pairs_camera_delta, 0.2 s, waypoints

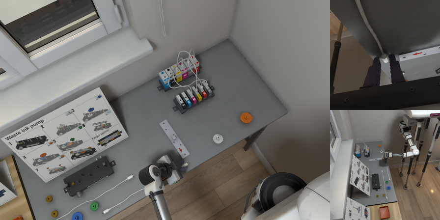R 77 243 1220, 60 0 80, -48 -80 37, 19. Base. Camera 1245, -8 -38 -92

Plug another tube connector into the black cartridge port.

position x=+5 y=+0 z=+7 rotation rx=+0.0 ry=-0.1 rz=+0.0 | base forward=+0 left=+0 turn_left=+0.0
